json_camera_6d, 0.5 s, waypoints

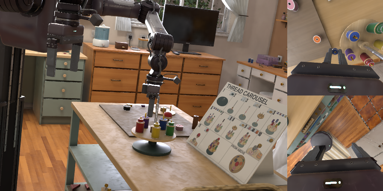R -216 -70 1119, -13 97 22, -33 17 -93, 110. L 26 69 1665, -13 97 22, -6 22 -97, 20. Base. Camera 542, 13 -97 -22
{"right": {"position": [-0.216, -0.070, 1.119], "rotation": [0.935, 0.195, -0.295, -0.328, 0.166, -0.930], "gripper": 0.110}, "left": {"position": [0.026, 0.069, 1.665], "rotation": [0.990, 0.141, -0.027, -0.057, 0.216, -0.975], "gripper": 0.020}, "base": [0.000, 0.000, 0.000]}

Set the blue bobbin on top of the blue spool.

{"right": {"position": [-0.217, -0.071, 1.120], "rotation": [0.935, 0.195, -0.295, -0.328, 0.168, -0.930], "gripper": 0.110}, "left": {"position": [0.080, 0.045, 1.607], "rotation": [0.972, 0.079, 0.223, 0.198, 0.243, -0.950], "gripper": 0.000}, "base": [0.000, 0.000, 0.000]}
